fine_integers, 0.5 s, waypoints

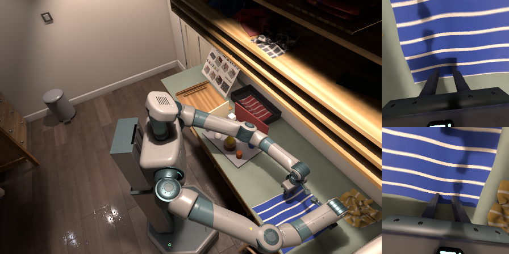R 775 -294 13, 0 0 -100, 90 43 0, 40. L 686 -104 14, 0 0 -100, -90 -43 0, 42. Base. Camera 271 -684 1318, -8 66 -75, 99 -1 -11
77544,-29438,1326,-16784,-26538,-32,4026,68641,-10428,1373,26517,-16801,16,4181,0,0,0

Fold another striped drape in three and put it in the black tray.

77544,-29438,526,-16867,-26518,31,4025,68641,-10428,573,26518,-16800,8,4181,16,47,5
